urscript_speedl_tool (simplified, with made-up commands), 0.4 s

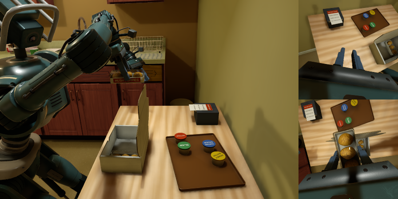R -91 245 835, 35 94 -1, -3 0 -100, 56. L -35 367 1151, 56 73 -40, -58 0 -82, 22. Base. Camera 588, -1 39 92, 100 4 0

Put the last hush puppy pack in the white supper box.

right: speedl(in_tool([-0.129, -0.055, 0.060, -0.01, 0.00, 0.06]), a=5)
right: rq_move(132)
left: speedl(in_tool([0.000, 0.000, 0.000, 0.00, 0.00, 0.00]), a=5)
left: rq_move(203)
set_base([0.000, 0.000, 0.000])
